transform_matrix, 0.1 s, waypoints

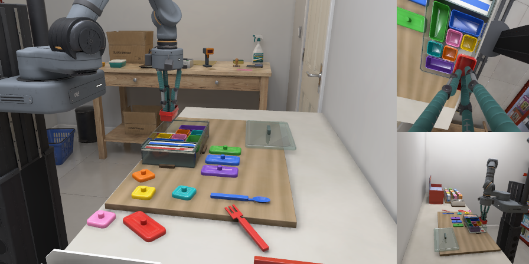R 351 204 122, -1 0 -100, -49 -87 1, 18. Base. Camera 644 -830 409, -17 93 -33, 98 18 0
matrix: 0.870 -0.492 -0.006 0.351 -0.492 -0.870 -0.003 0.204 -0.004 0.005 -1.000 0.122; gripper: 0.018
base: 0.000 0.000 0.000

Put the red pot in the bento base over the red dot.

matrix: 0.867 -0.498 -0.007 0.351 -0.498 -0.867 -0.005 0.204 -0.003 0.008 -1.000 0.123; gripper: 0.017
